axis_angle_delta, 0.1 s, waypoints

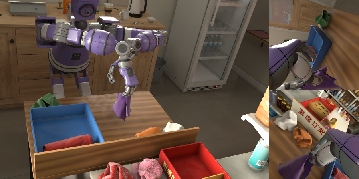R 612 121 203, -14 -3 -99, 97 20 -14, 0, tips 14 37 125, 22 50 126, 4 50 127, -12 47 122. L 470 126 187, 64 0 -77, 1 100 0, 52, tips 15 -13 124, 21 -81 125, 4 -80 125, -13 -80 122. Base. Camera 1634 -404 927, -75 41 -52, 39 91 16

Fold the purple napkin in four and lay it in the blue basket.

right position: 0.0 0.0 0.0; rotation: 0.48 -0.30 0.83 0.2; gripper: 0.0; thumb: 0.2 1.9 -0.7; index: -0.2 -1.1 -0.5; middle: 0.1 -0.7 -0.4; ring: 0.0 0.0 0.0
left position: 0.6 -0.4 -0.1; rotation: 0.90 0.07 0.44 2.3; gripper: 4.6; thumb: 0.0 -0.5 0.0; index: 0.0 0.5 0.0; middle: 0.0 0.5 0.0; ring: 0.0 0.4 0.0
base: 0.0 -0.1 0.0
